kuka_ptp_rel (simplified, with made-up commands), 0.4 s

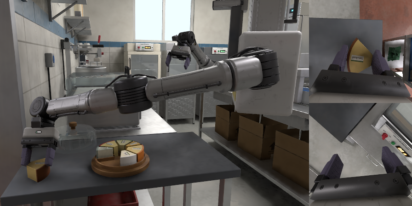R joints 56 67 -22 130 -69 91 -20, 375 -273 1206, 20 54 -82, 98 -17 12, 94. L joints 78 24 -90 32 -122 95 120, 673 435 927, -19 54 -82, 94 34 0, 58. Torso joints 355. Base. Camera 150 990 1249, 26 -95 -20, -96 -27 1

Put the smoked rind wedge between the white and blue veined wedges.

R: PTP_REL {A1 0.03, A2 -0.07, A3 -0.04, A4 0.02, A5 -0.05, A6 -0.02, A7 0.06}
L: PTP_REL {A1 1.10, A2 3.80, A3 -0.22, A4 8.50, A5 -0.21, A6 1.80, A7 0.95}
L: GRIP(54.8)
